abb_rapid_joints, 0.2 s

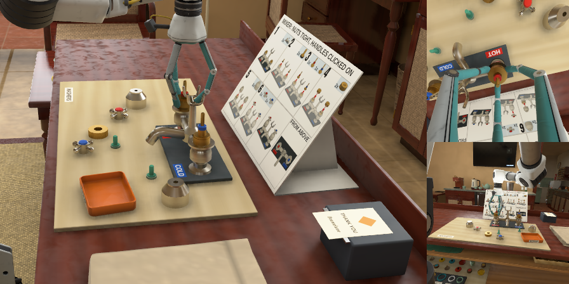R joints 56 25 -44 56 -132 94 158, 663 -199 105, 0 0 -100, 78 63 0, 41, tips 0 -27 199, 23 12 199, -23 13 199. Torso joints 435. Base. Camera 298 -1375 626, 31 83 -45, 94 -33 6
MoveAbsJ [56.3,24.6,-44.2,56.2,-131.8,94.2,158.2], vmax, fine, tool0;
g_MoveTo 40.6;
Set_thumb [0.0,-27.2,199.0];
Set_index [23.2,12.5,199.4];
Set_middle [-23.3,12.6,198.7];
Set_torso [434.6];
Set_base [0.0,0.0,0.0];

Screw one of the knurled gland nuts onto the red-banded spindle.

MoveAbsJ [57.2,25.3,-46.6,56.2,-129.9,93.5,142.0], vmax, fine, tool0;
g_MoveTo 40.9;
Set_thumb [0.0,-28.3,198.9];
Set_index [24.2,13.1,199.4];
Set_middle [-23.8,13.6,198.8];
Set_base [-0.2,-0.1,0.0];
